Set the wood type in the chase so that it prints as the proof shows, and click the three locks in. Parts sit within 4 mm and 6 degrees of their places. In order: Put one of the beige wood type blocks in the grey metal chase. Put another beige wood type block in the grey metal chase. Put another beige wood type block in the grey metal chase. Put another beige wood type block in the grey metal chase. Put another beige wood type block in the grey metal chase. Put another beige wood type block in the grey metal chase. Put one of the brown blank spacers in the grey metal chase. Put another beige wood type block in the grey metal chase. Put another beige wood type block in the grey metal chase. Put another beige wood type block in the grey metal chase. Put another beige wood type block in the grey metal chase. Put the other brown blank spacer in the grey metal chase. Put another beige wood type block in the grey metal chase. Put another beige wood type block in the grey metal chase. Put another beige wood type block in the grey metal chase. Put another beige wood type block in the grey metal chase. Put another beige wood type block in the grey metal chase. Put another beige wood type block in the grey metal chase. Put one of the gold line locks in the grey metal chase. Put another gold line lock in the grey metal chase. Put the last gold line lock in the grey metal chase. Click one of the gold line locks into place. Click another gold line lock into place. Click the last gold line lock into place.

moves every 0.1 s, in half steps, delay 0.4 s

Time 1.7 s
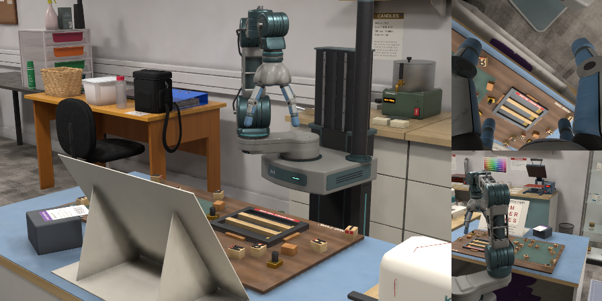C514 R531582683500600500565500424160t500407658i593500658m500593658r407500658e521526752

hold
B500500505
B500500519
B500500537
B500500552
R502500500 B500500561
R502500500 B500500565
B500500562
B500500554
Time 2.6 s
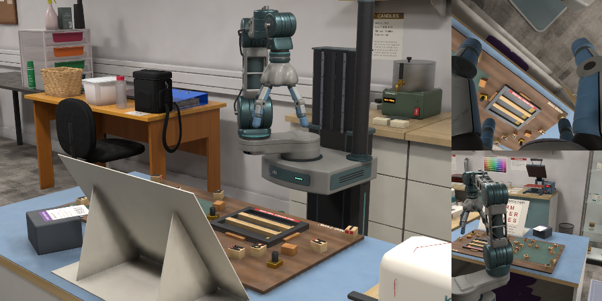C514 R540582679500600500572500430160t500407658i593500658m500593658r407500658e523526748

B500500540
B500500523
R498500500 B503500504
B514500489
B529499475
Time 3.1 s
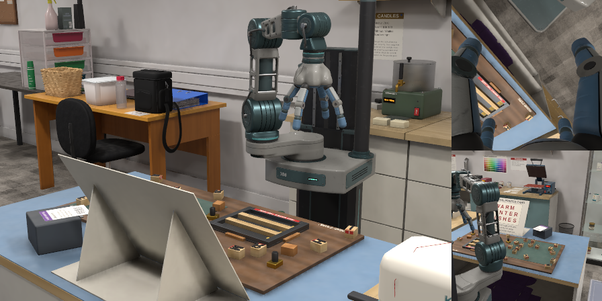C514 R562582674500600500585500447160t500407658i593500658m500593658r407500658e530526737

R494502496 B543499465
B551498460
B554498459
B551498461
R500502500 B543499469
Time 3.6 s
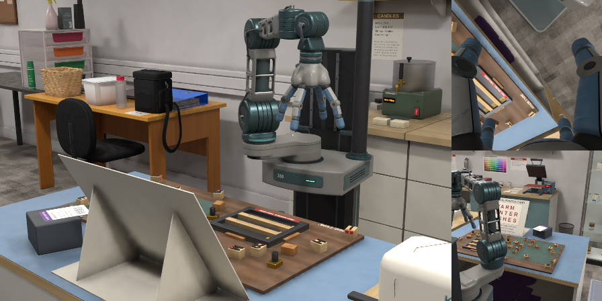C514 R550582666500600500582500443160t500407658i593500658m500593658r407500658e522526730

B530499479
B514500490
R504496502
hold
hold
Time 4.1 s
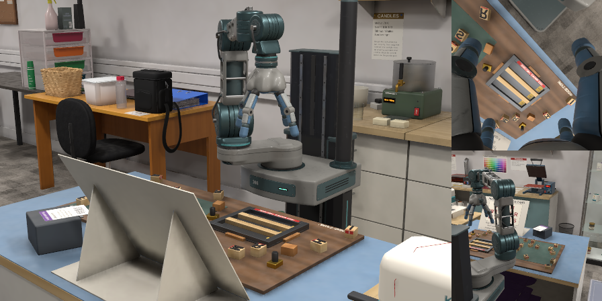C514 R522583649500600500574500433160t500407658i593500658m500593658r407500658e503526717

hold
hold
hold
R500492500e500492500
R500476500e500476500
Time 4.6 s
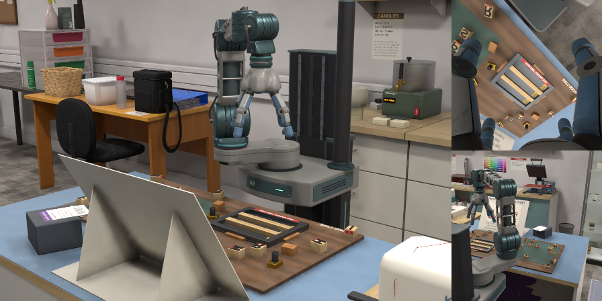C514 R521582649500600500574500433160t500407658i593500658m500593658r407500658e502526717

R500458500e500462500
R500448500e500454500
R500446500e502454500
R500450500e500454500
R500460500e500456498
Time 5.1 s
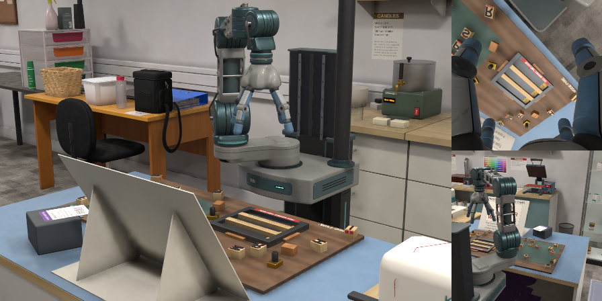C514 R522578649500600500574500433160t500407658i593500658m500593658r407500658e502521717

R500476500e498470498
hold
hold
hold
hold
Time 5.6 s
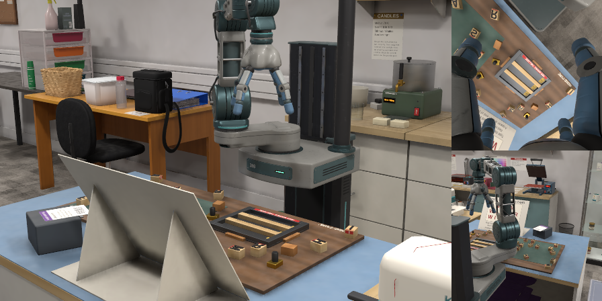C514 R521566649500600500574500432160t500407658i593500658m500593658r407500658e502510717

hold
Ri503500499r497500499
Ri511500495r489500495
Ri518500490r482500490
Ri523500486r477500486
Ri515500490r485500490
Ri513500490r487500490
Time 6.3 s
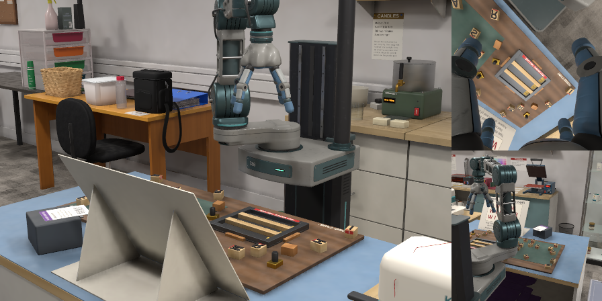C514 R522566649500600500574500432160t500407658i595500657m500593658r405500657e502510717

Ri509500493r491500493
hold
Rt500501500m500499500
R500506496500508500500t500512500m500488500
R502514490500522500500
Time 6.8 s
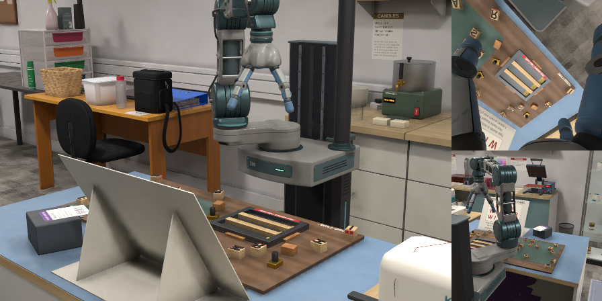C514 R522566649500600500574500432160t500407658i619500642m500593658r381500642e502510717

R505528478500546500500t500511499m500489499
R507544464500572500500t500511499m500490499
R509556454500592502500t500512500m500489500
R509562448500600502500t500513500m500488500
R509564448498602500500t500513500m500488500
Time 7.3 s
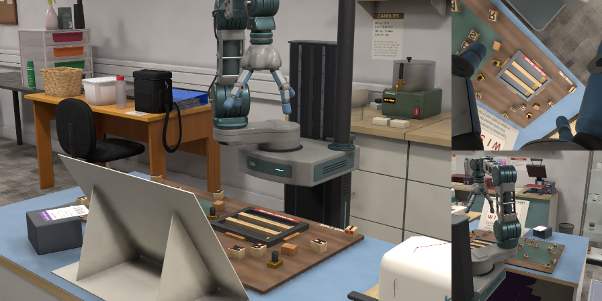C514 R522568647501600500566500424146t500418658i624500638m500583658r376500638e503510715

R509564448498604500500t500512500m500488500
R509564448498604500500t500512500m500488500
R511564448498604500500t500512500m500488500e514524444
R511562450498600500500t500512500m500488500
R509560454498594500500t500512500m500488500
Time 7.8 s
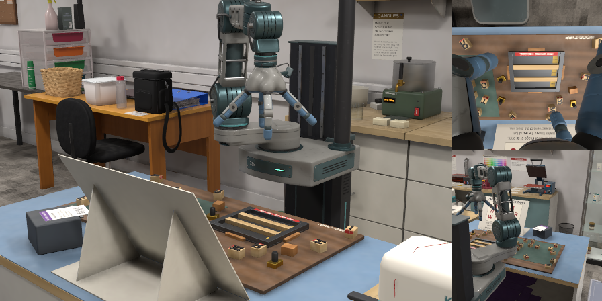C514 R524584635500600501485501401111t500437657i624500638m500567658r376500638e506512702

R507548460498576500500t500512500m500488500
R505532472498552500500t500512500m500488500
R502516488498528498500t500512500m500488500
Rt500505500m500487500
Rt500505500m500493500
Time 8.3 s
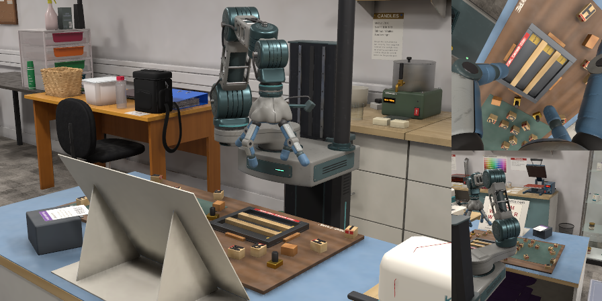C514 R527600622500600501413500451075t500456657i624500638m500549658r376500638e510518688

Rm500494500
R500500500500500500500t500504499m500495498
Rt500501500m500498500
Rt500506498i498500501m500491497r502500501
Rt500499501i499500500m500500501r500500499
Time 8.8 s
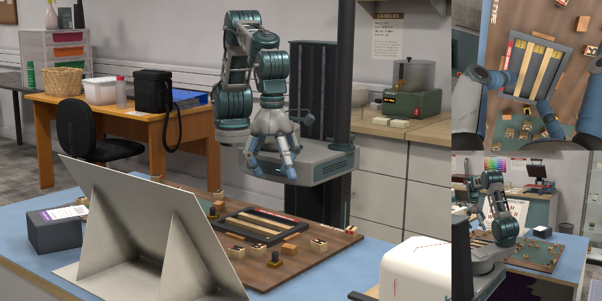C514 R527604619500600500405500468046t500468658i624500638m500533658r376500638e510519687

Ri500500499r500500499
Rt500497501r499500499
Ri500500501r501500501
Ri501500500
R492498496500508500500r500500501
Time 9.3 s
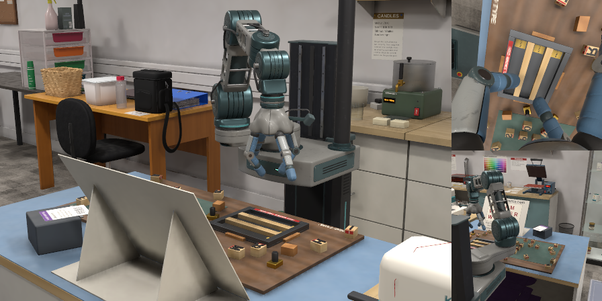C514 R527604619500600500405500468038t500471657i623500639m500528657r377500638e510519686

R476498491500520500500
R450500483500542500500r499500499
R421500474500568500500
R403500467500584500500
R393500463500592500500
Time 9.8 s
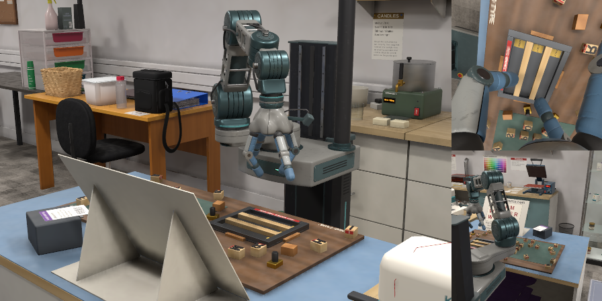C514 R525603618500600500403500475041t500470658i624500638m500530658r376500638e510519686

R391504461500596502500
R389512463500596502500e461528467
R389530463500596502500
R387554463498596502500
R393574461498594502500
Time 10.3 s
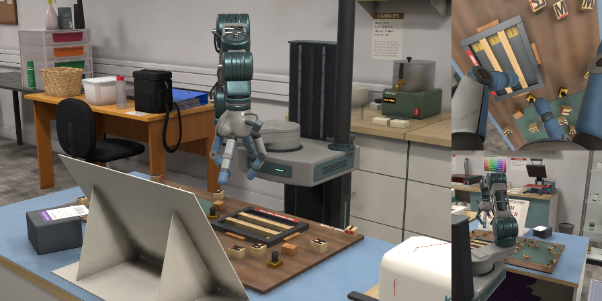C514 R500604610501600500412500548041t500470658i624500638m500530658r376500638e502522680

R399582463498588502500
R419574472498570502500
R444558482498548502500
R472534489498526502500
R490514496
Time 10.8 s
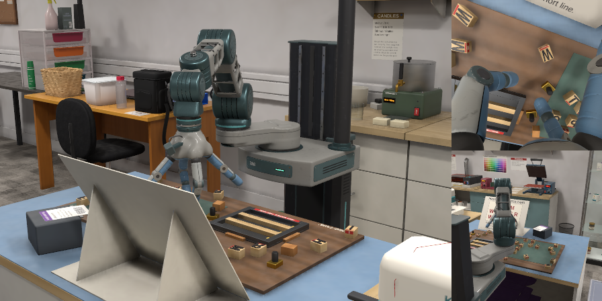C514 R471618600500600501479499598041t500470658i624500638m500530658r376500638e490534667

hold
hold
hold
hold
R500504500
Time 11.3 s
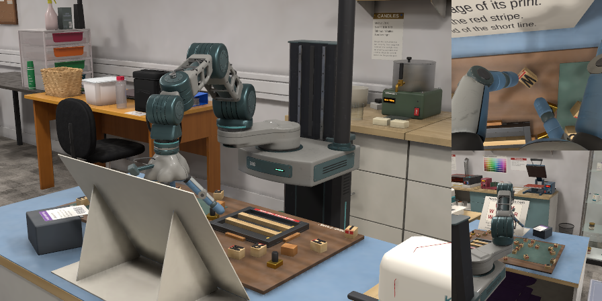C514 R463626598500600500503500600041t500470658i624500638m500530658r376500638e486540662

R500512502500496500500
R498524504500494500500
R498532504500492500500
R498536504500492500500
R500534502t500505500m500494500
R500528500
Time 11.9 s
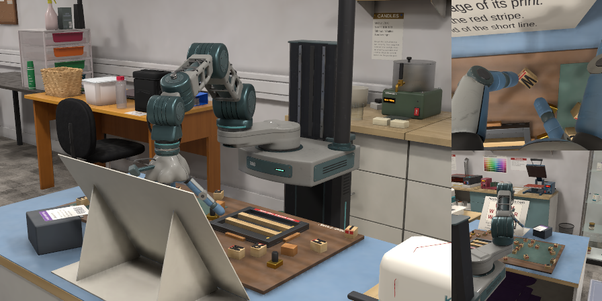C514 R464628598500600500501500600041t500470658i624500638m500530658r376500638e486540662

R500518500t500505500m500494500
Rt500505500m500494500
Rt500505500m500494500
Rt500502499i499500501m500496498r501500501
Ri498500502r503500502
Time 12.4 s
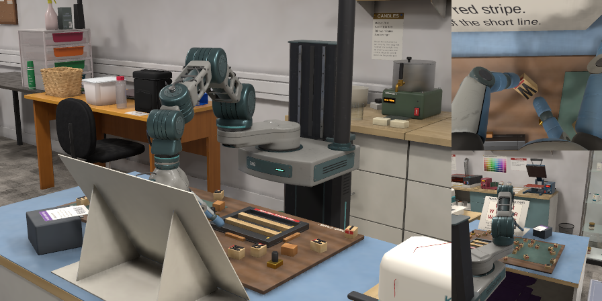C514 R463637598500600500497500600032t500474658i624500638m500525658r376500638e485543661

Ri497500503r503500503
Ri497500503r504500503
R500498500r505500504
R500490500e498504504
R500480500
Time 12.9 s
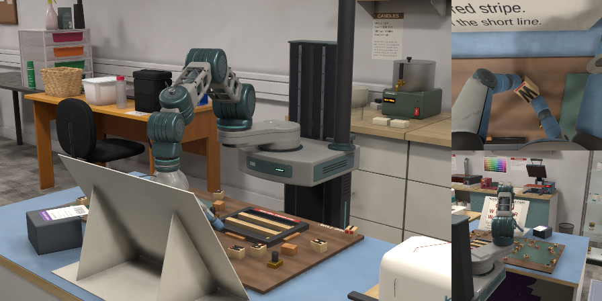C514 R463637598500600500497500600029t500476658i622500640m500524658r378500640e485543661

R500468500i499500501m500497499r502500502
R502458502500496498500
R510452506500484498500
R520454517502466498500
R537464529502442498500
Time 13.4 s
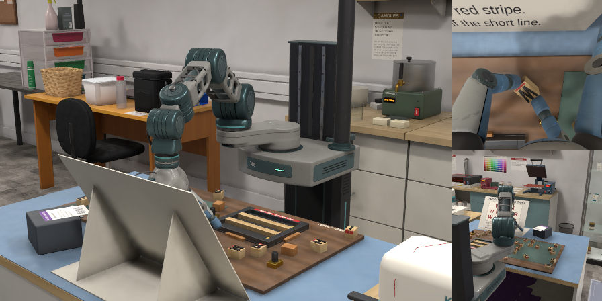C514 R463633598500600500497500600029t500476658i620500642m500523657r383500644e485542662

R553476539502420496500
R559488546502406494500r499500499
R561496546502402492500
R561500546502402492500e515482536
R563500548500402492500r501500501e513490536
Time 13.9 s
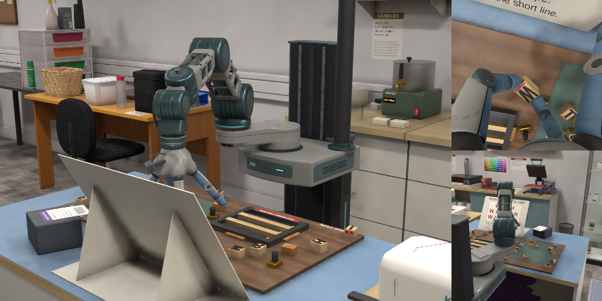C514 R471623604501600501457500590029t500476658i620500642m500524658r384500645e488534669

R561498548500402490500
R561500548500402490500
R563500546498402490500r498500499
R563502548498404488500r497500497
R557508546498408488500
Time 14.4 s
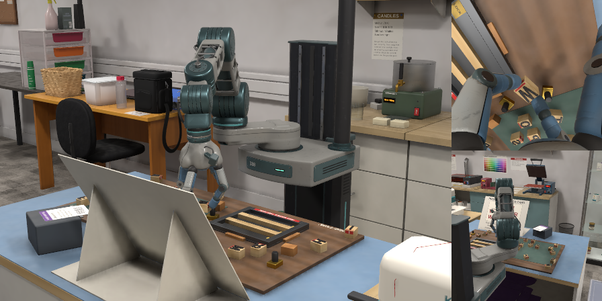C514 R487623616505600504403504522029t500476658i620500642m500524658r383500645e493529679

R551518539498416488500
R539526529498436492500
R525526519498460494500
R512518508498482496500
hold
